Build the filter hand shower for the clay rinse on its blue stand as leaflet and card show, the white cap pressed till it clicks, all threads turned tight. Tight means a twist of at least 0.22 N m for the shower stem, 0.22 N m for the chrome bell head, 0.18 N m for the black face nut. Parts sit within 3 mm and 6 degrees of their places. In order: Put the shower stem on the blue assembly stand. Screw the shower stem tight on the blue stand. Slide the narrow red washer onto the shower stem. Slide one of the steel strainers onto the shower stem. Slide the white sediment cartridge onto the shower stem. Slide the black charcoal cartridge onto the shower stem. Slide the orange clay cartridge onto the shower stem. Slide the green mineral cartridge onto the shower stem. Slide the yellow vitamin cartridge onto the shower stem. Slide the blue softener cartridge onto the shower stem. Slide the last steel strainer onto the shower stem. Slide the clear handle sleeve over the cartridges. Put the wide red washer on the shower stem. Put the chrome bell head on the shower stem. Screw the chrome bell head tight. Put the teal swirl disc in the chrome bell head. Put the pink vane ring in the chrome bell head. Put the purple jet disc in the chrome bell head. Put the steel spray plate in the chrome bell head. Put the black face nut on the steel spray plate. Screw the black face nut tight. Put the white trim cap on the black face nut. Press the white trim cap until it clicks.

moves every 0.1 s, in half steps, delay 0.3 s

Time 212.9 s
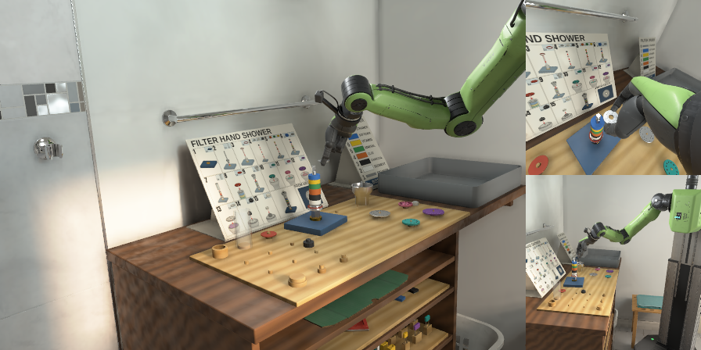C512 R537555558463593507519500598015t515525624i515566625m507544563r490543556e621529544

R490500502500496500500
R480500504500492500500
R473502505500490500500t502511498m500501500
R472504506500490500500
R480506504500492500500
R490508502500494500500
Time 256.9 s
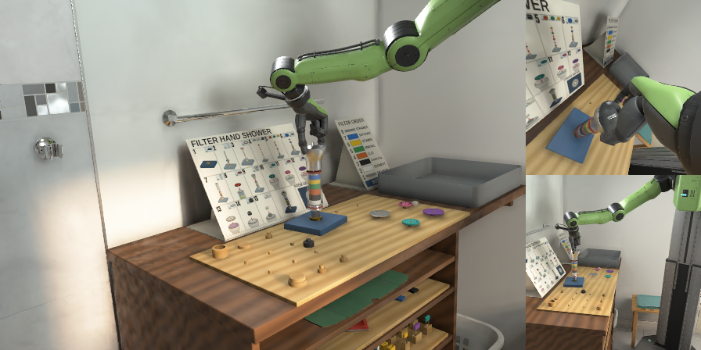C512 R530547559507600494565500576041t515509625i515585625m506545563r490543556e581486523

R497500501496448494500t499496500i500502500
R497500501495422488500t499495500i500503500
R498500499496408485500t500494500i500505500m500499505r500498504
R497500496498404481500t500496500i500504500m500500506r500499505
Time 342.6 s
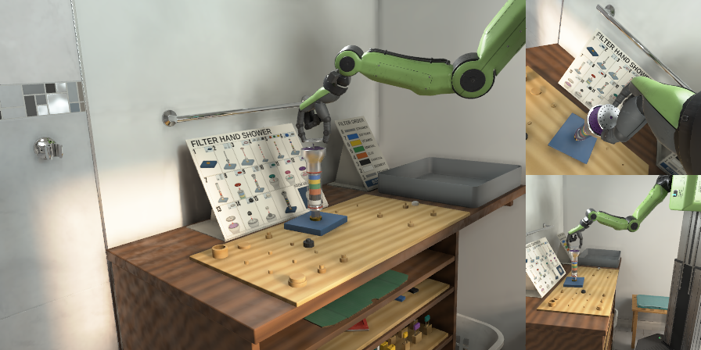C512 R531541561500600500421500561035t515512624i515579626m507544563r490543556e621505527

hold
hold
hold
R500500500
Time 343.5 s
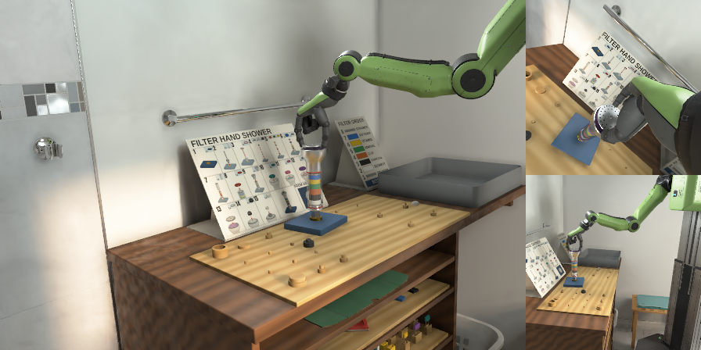C512 R530544559500600500419500559036t515511624i515579626m507545562r490543556e620505525

Rt500496500i500504500
Rt500494500i500507500m500499505r500498504
Rt500496500m500499508r500497506
Rm500500509r500497507
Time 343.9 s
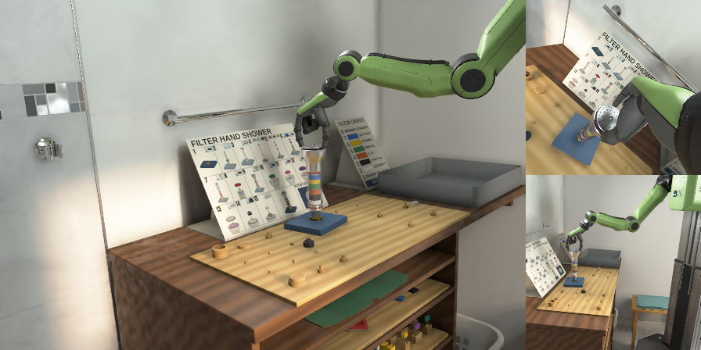C512 R530544559500600500419500559039t515509624i515582626m507544563r490543556e620505525

Rm500500506r500499506
Rm499501504
Rt500501500r500501503
hold
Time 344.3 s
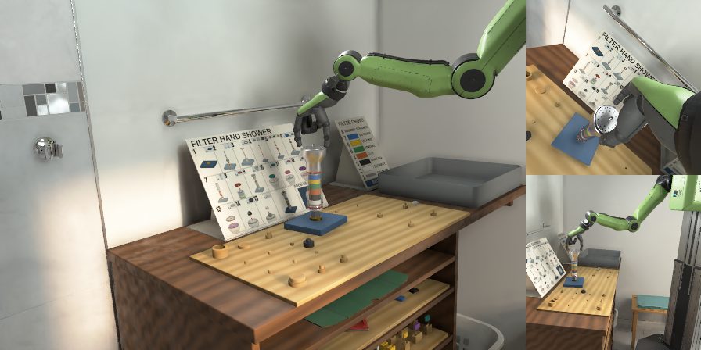C512 R530544559500600500419500559046t515504624i515588626m507543571r490540562e620505525

Rm500500501
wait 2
R501488498
R501480498
R500482500
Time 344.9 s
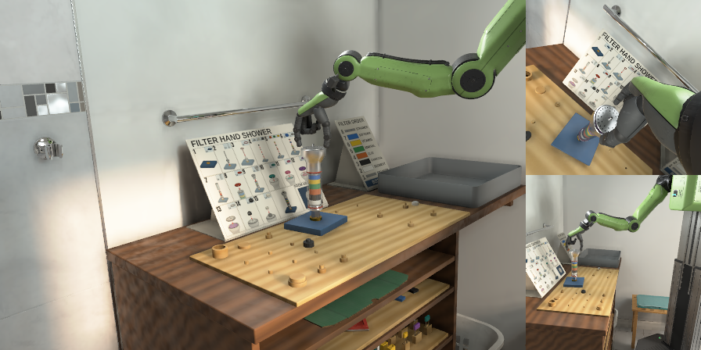C512 R530544559500600500419500559046t515505624i515588626m506544574r490540566e620505525

hold
hold
hold
R500478500t500508500i500494500
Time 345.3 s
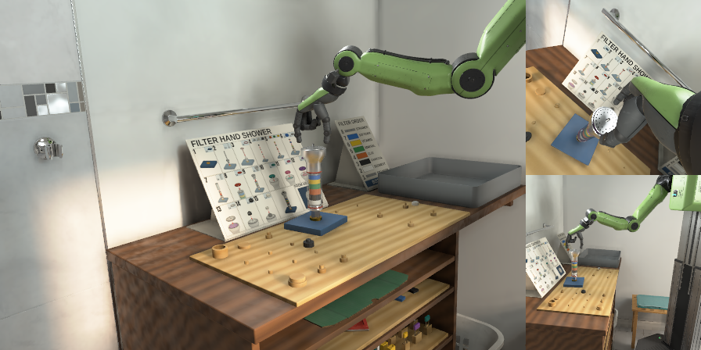C512 R530541559500600500419500559046t515505624i515588626m506544574r490540566e620505526

R500456500500502500500t500511500i500490500
R500448500t500511500i500490500
R500458500500502500500t500499500i500499500
R500476500t501504499i501496499m500500499r500500499
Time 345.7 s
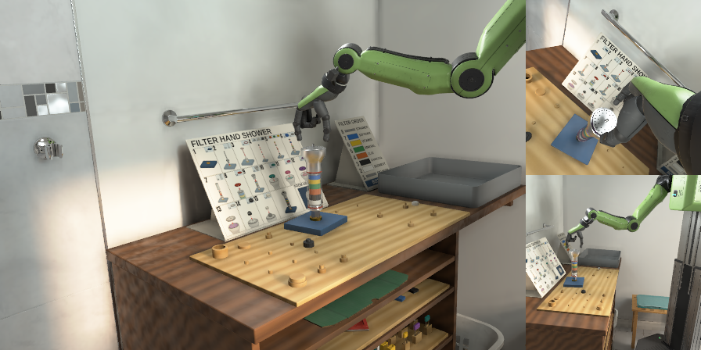C512 R530538559500600500419500559041t515508625i515586626m506544574r490540566e620505526

Rt500501500i500496500m501500500r500499500
Rt500504500m501500500r500499500
Rt500501500i500499500m500500501r500500501
Rt500506499i500494499m499500499r500501499
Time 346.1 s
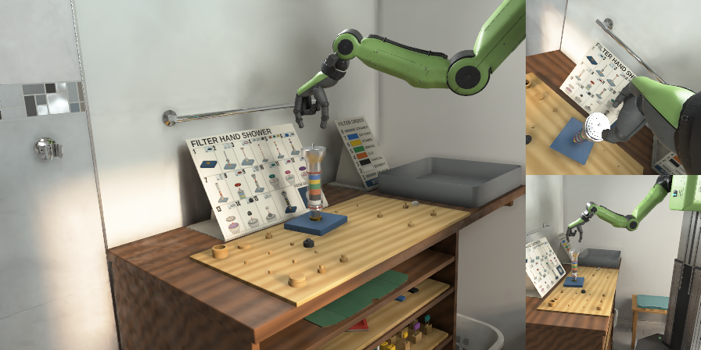C512 R530531560500600500420500560031t515515624i515579625m506544574r490540566e618503527

Rt500501500i500497500m499500500r500501500 B500500507
Rt500504499i500494499m500500499r500500499 B500500520
R497498496t500499500i500502500m500500501r500500501 B500500537
B500500550
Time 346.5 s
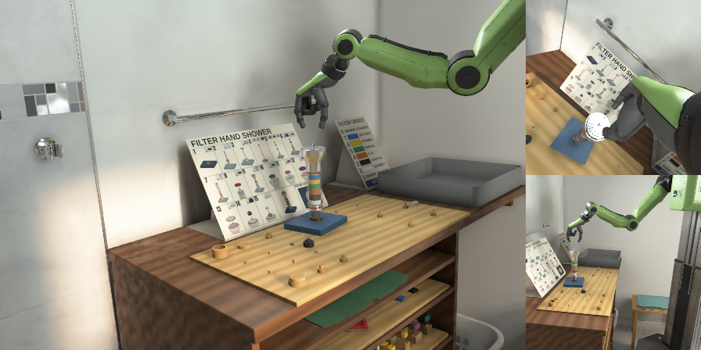C512 R530531559500600500420500560024t515519624i515573625m506544574r490540566e618503527

B500500561
R499500497t500499501 B500500569
B500500575
B500500577
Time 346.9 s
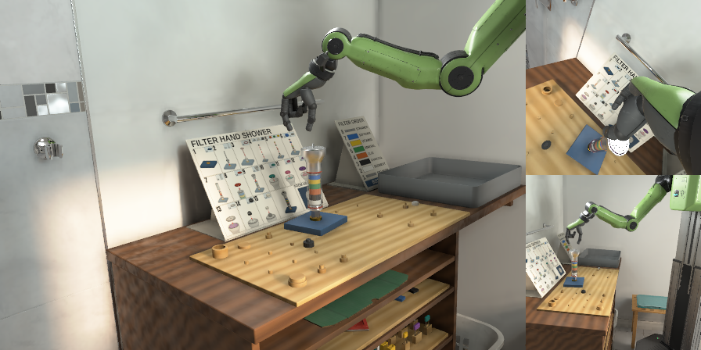C512 R520531546500600500415500553024t515519624i515573625m506543574r490540566e611503522

B500500575
B500500570
B500500563
B500500552
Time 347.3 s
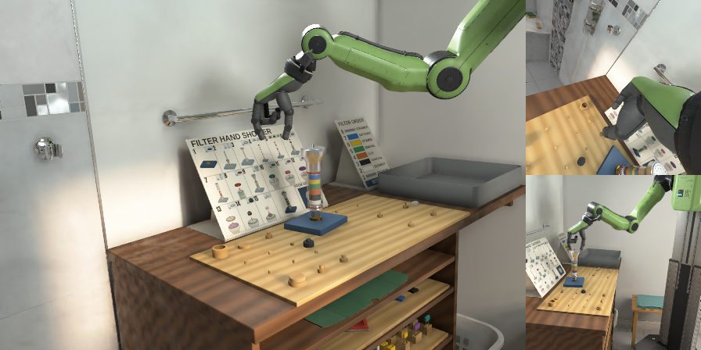C512 R503531513500600500406500534025t515518625i515574625m506544574r490541566e597503508

B500500539
B500500524
R501500503 B500500510
hold
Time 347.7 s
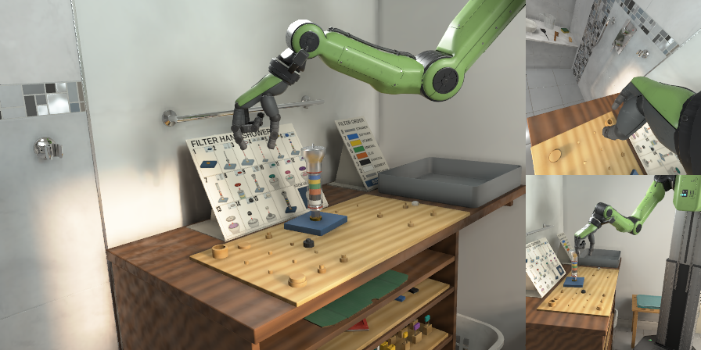C512 R494531479500600500401500514025t515518625i515574625m506544574r490541566e588503494

R501500503
hold
hold
R502500501
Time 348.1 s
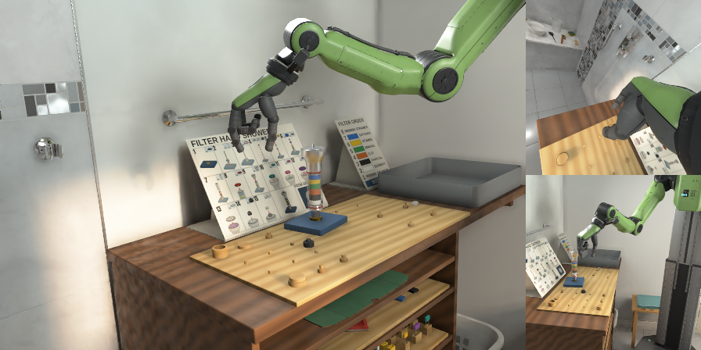C512 R493531474500600501401500511025t515518625i515574625m506544574r490541566e586503491

R509506513504500500500
R519516529507498499500
R531542546512496499500
R537564561516492499500
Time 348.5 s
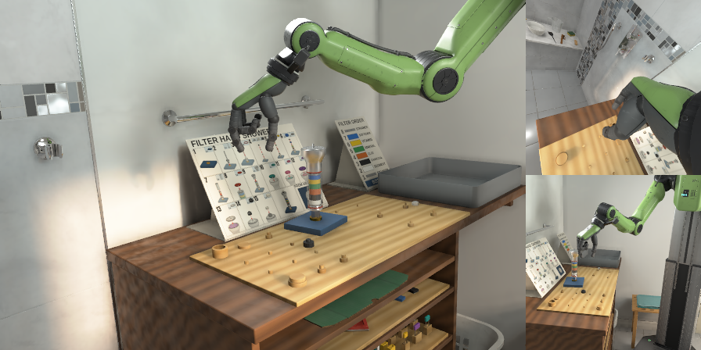C512 R494531474500600501401500512025t515518625i515574625m506544574r490541566e586503491

R543582568519490498500
R544584569519490498500
R545588567518488500500
R543590566518486500500
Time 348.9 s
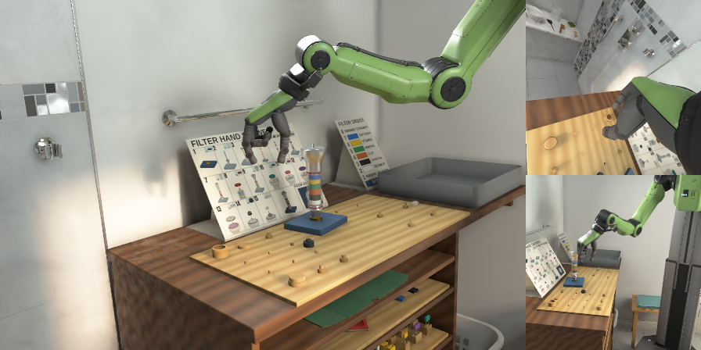C512 R500541485501599511400500508025t515518625i515574625m506544574r490541567e592507497

R543592566518482500500
R542590565517482502500
R542592565517480502500
R543592563517478502500
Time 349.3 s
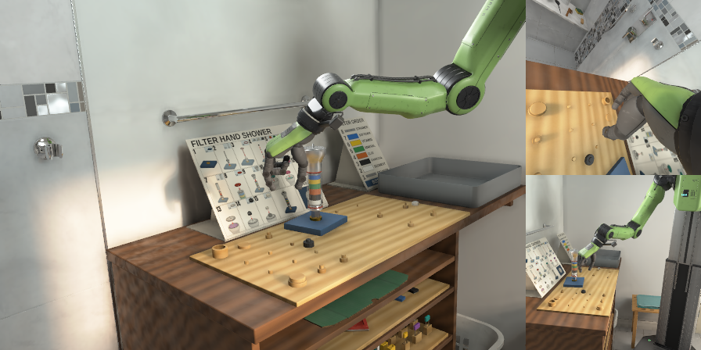C512 R509559500500597523400500498025t515518625i515574625m506544574r490541567e604512506

R539586557514478503500
R533574547512480503500
R522554533510486503500
R513534520506492501500
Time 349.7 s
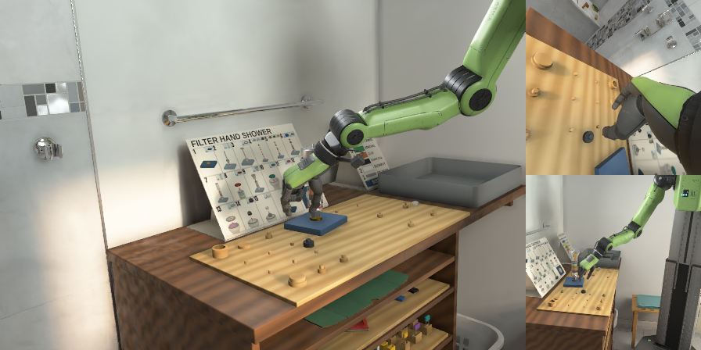C512 R518579513494594535401500483025t515518625i515574625m506544574r490541567e613513513

R505516509
hold
R501500498500500500500
hold
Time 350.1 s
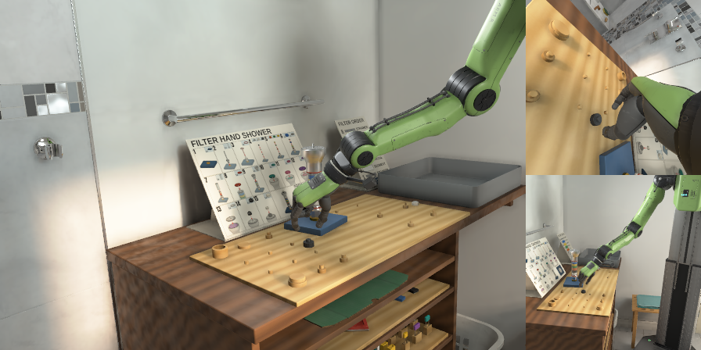C512 R522589520490591539403500474025t515518625i515574625m506544574r490541567e616513515

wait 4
R498500499
hold
hold
hold
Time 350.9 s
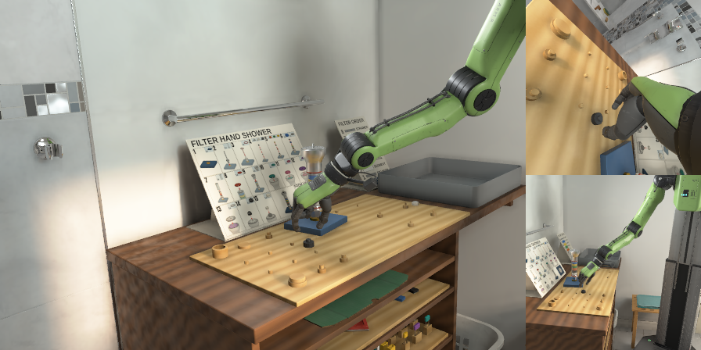C512 R522589520490591539403500474025t515518625i515574625m506544574r490541567e616513515

R500512500500498500500
R500526500
R498538499500496500500
R498538499
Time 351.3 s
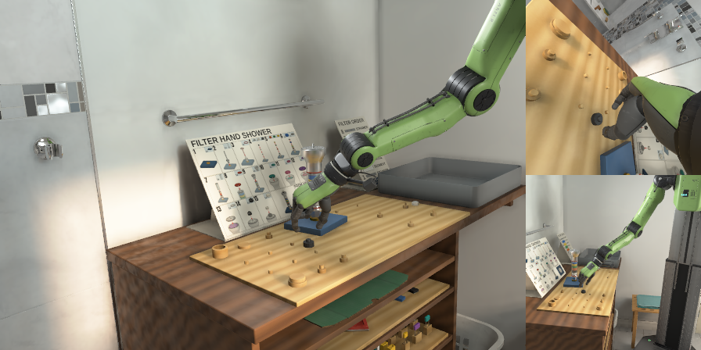C512 R522589520490591539403500474025t515518625i515574625m506544574r490541567e616513515

R501530498500498500500
R500518500500498500500
R500508500
hold
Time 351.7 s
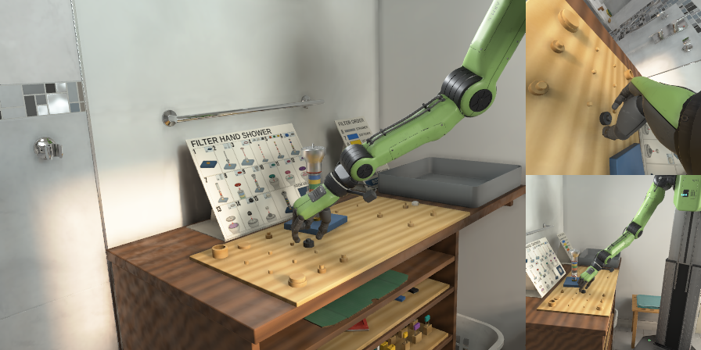C512 R521597520489591539404500472025t515518625i515574625m506544574r490541567e612513511

hold
Rt500506500i500496501
hold
Rt500506500i500495500
Rt500505500i500493500
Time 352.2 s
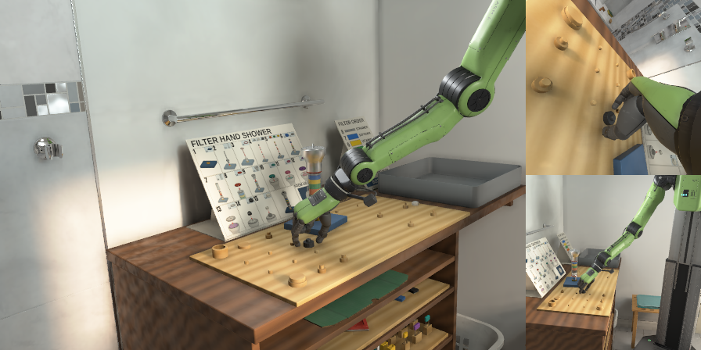C512 R521598520489591539404500471025t515519625i515574625m506544574r490541567e611513510

Rt500505500i500493500
R500500500t500505500i500494500
Rt500505500i500495500
Rt500506498i500492498m500500499r500500499
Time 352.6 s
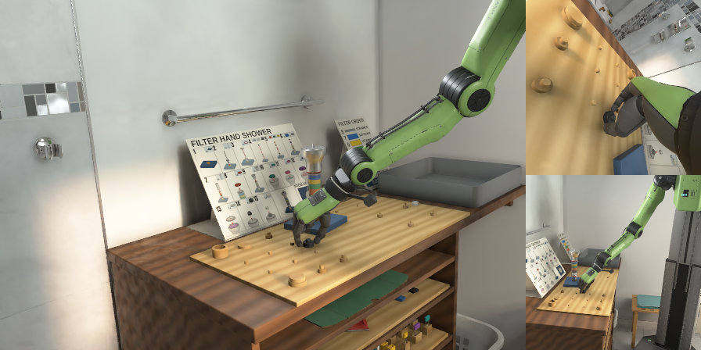C512 R521598520489591539404500471015t515526625i515568626m506543574r490541567e611513510

Rt501512496i502486495m500500497r500500497
Rt501518494i503481493
R500494500m500500497r500500497
R500480500500502500500m500500497r500500497
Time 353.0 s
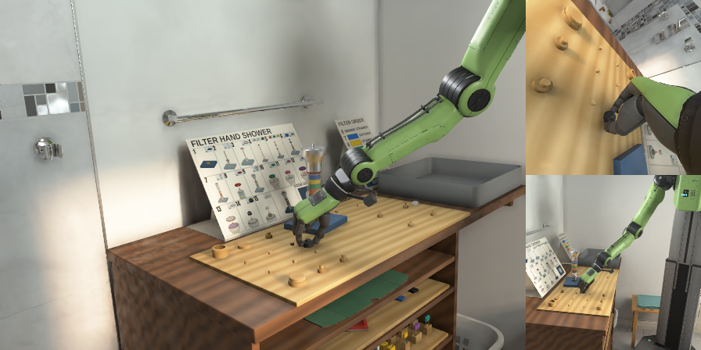C512 R521598520489591539404500471012t515528625i515566626m506543574r490541566e611513510

R501460503500504500500m500500497
R501440503500506500500t502518495m500500497r500500497
R502424505500510500500
R503408513500514500500m500500497r500501497
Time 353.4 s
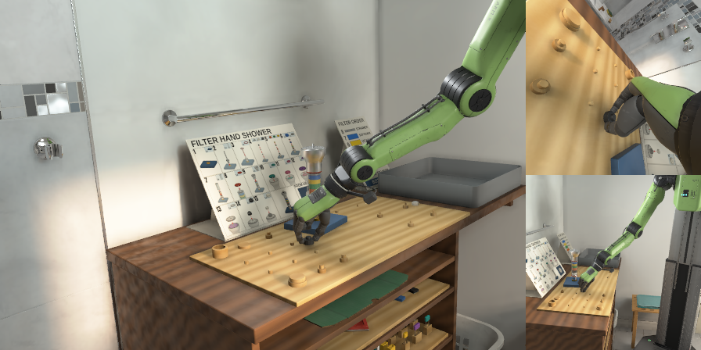C512 R521596520489591539404500472011t515528624i515563625m506544570r490541562e612513511

R506398521500520500500
R506392528500528500500
R509394536500534500500m500500497r500501498
R510400543500540500500
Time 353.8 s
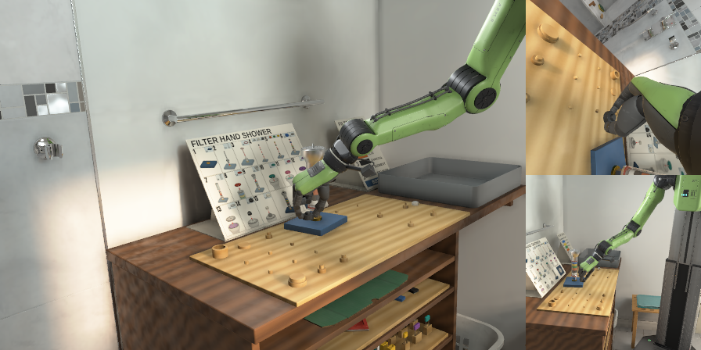C512 R522579522492591540402500480011t515528624i515563625m506544567r490541559e618512518

R511410546500544500500
R512422548501548498500m500501498r500501499
R512434548501548498500
R510446547501548498500
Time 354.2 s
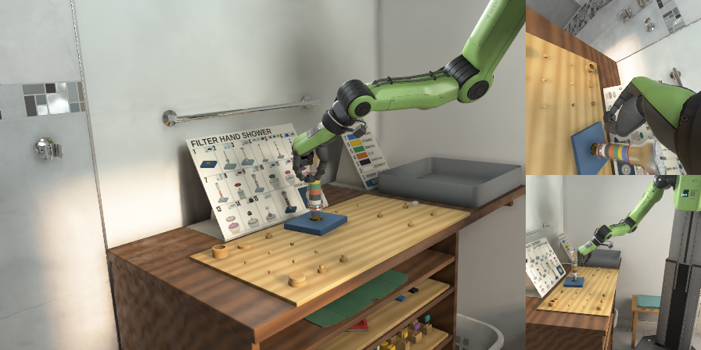C512 R525557530502592540400499505011t515528624i515563625m506544564r490542557e619507529

R510454547500548500500
R510460547500550500500
R510464547501548498500
R511470546501548498500
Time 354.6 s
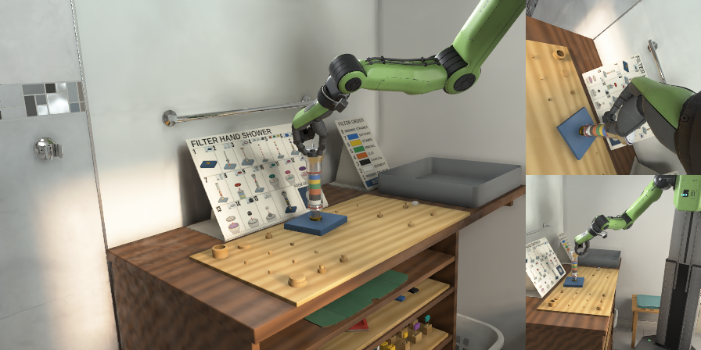C512 R527545539516592537408500539011t515528624i515563625m506545562r490543556e614502535

R512474544501548498500
R512478544500548500500
R512482544500546500500
R514488545500546500500
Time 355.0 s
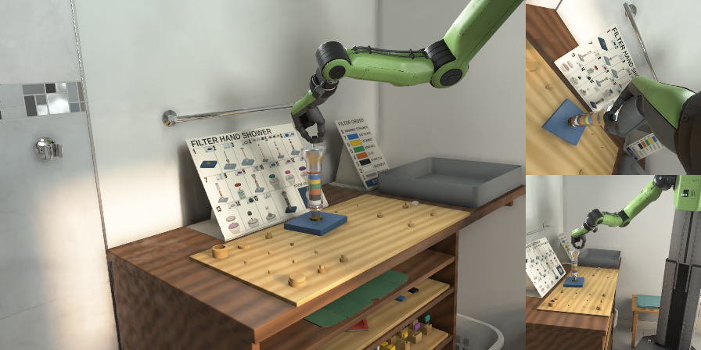C512 R530538548528592529427500568011t515528624i515563625m506545562r490543556e608498536

R515494543500546500500
R514500540500542500500
R512510535500530500500
R508520524500514500500
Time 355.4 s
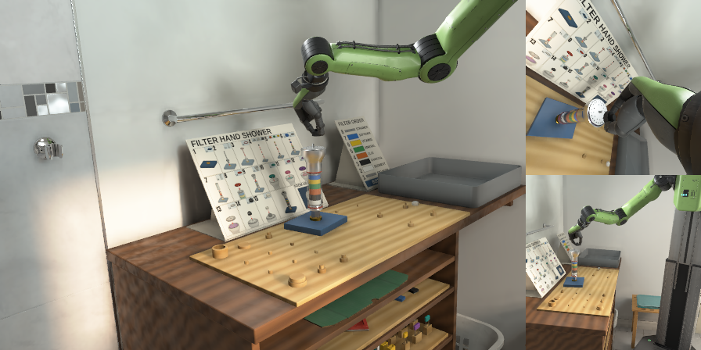C512 R533535556536591518454500589011t515528624i515563625m506545562r490543556e601494535

R507520512
hold
R502502501
hold
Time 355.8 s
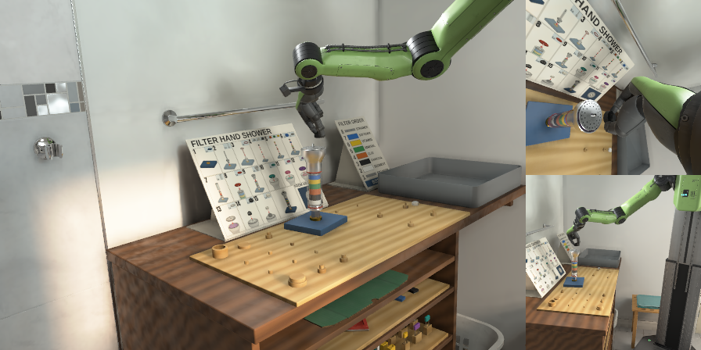C512 R534538562539591511471500596011t515528624i515563625m506545562r490543556e597492535

hold
hold
R500498500500500500500
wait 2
R501500498
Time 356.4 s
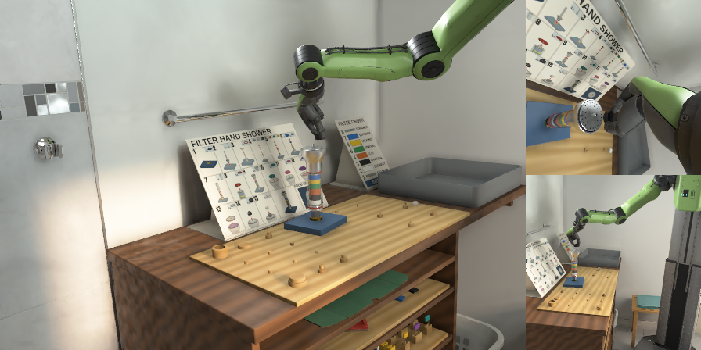C512 R535538563539591512471500596011t515528624i515563625m506545562r490543556e598493535

hold
R497500496500492500500
R489500490500476500500
R481502484500466500500
R478504480500462500500
R482506482500468500500
R487506489500478500500
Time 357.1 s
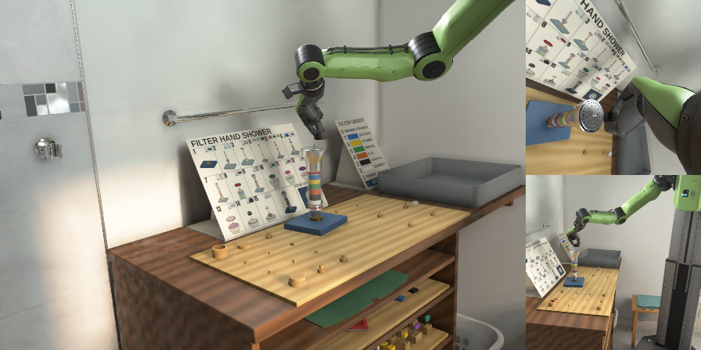C512 R534538562538591513467500594011t515528624i515563625m506545562r490543556e599493535

R494508495500488500500
R497512496499492502500
R499512497499494502500t501519494
R500512500500494500500
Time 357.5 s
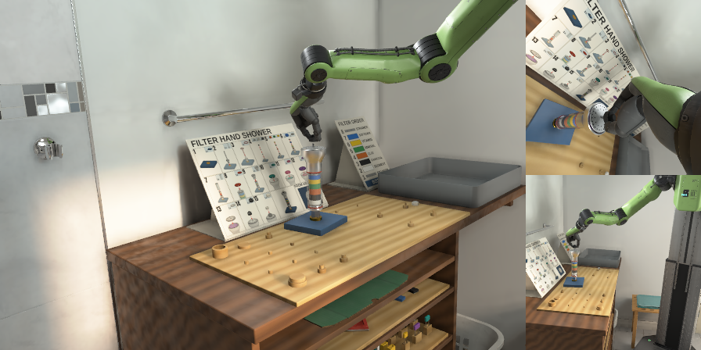C512 R530539559534591523444500583011t515528624i515563625m506545562r490543556e602494536

R500510500
R500506500500498500500
hold
hold
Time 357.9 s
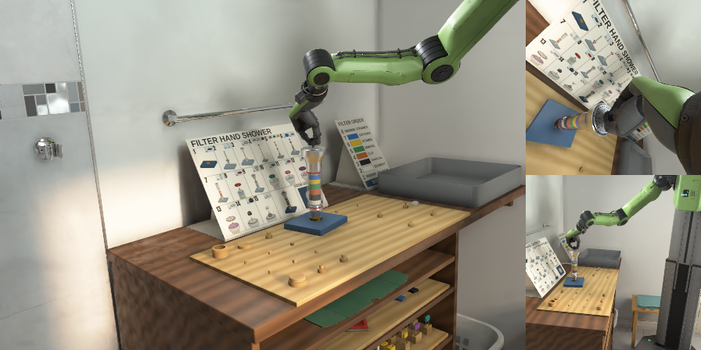C512 R530542559532591524440500580011t515528624i515564625m506545562r490543556e603495536

R501500498499508502500
R503500499497520505500
R502500501493542510500
R503498504493564514500
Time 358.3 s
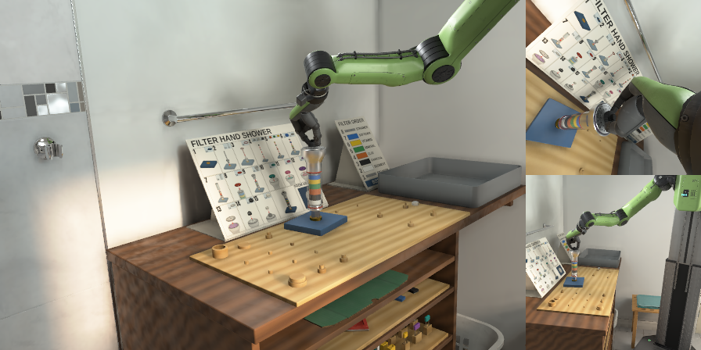C512 R530543559532591525439500579011t515528624i515564625m506545562r490543556e603495536

R503498504494576517500
R503498504496578518500
R505498503498578517500
R505498503502576514500
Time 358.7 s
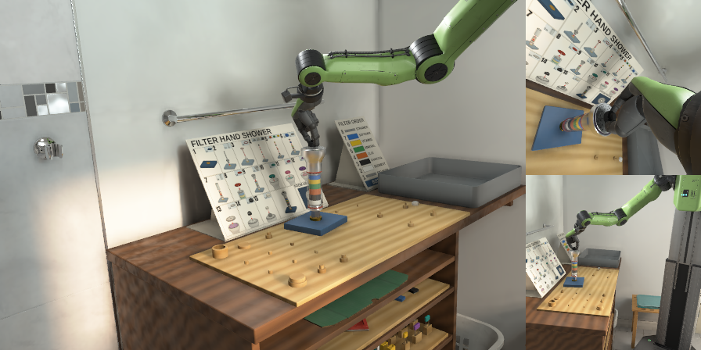C512 R530543559531594512463500593011t515529624i515564625m506545562r490543556e599495533

R504498500502566510500
R503500499503552508500
R503500499503530504500
hold
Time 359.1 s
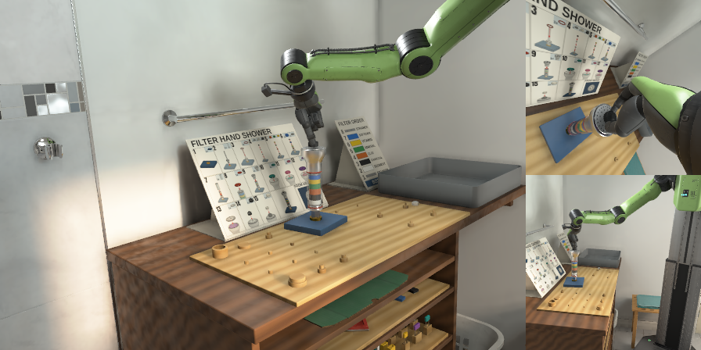C512 R530543559521598496519500598011t514529624i515564625m506545562r490543556e589491528

R501500498500502500500
hold
hold
R501500498500498500500t501513496i502486496
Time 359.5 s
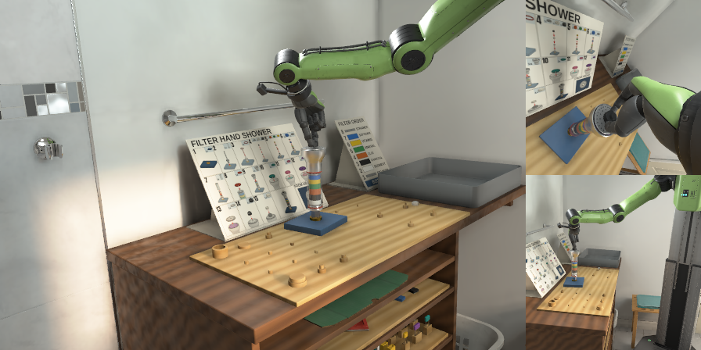C512 R530543559516598492542500591011t515529624i515564625m506545562r490543556e585488526

R501502498500496500500t501504499i501495499
R501502498498490499500t500499500i500501500
R499502497499478497500t500498500i500502500
R498502499499450493500t499497500i500503500
R496500498497424487500t499496500i500503500
